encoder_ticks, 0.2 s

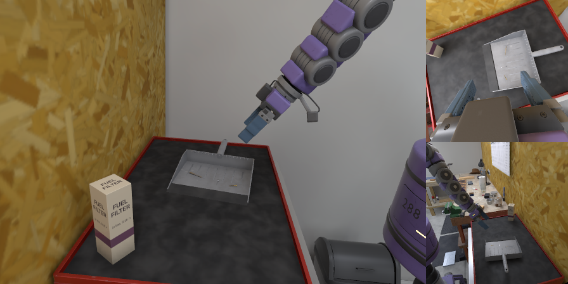R joints 23 7 -7 33 -35 -5 42, 525 -195 192, 55 -21 -81, -34 -94 1, 94. Torso joints 249. Camera 703 461 427, -13 -92 -38, -99 11 6
2313,2132,1970,2429,1655,1990,2529,94,249

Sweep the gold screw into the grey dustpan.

2313,2127,1945,2434,1649,1976,2574,94,249
